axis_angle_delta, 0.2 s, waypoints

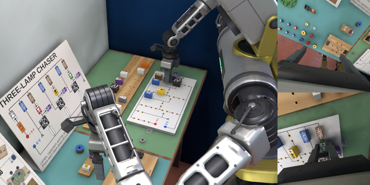R 255 -456 797, 0 0 -100, -25 -97 0, 30. L 408 206 1007, 0 0 -100, 0 -100 0, 110. Base. Camera 256 757 1704, 8 -77 -64, -99 -12 1

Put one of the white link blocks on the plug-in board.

right position: 0.0 0.0 1.6; rotation: -0.97 0.11 0.23 0.1
left position: 0.0 0.0 0.0
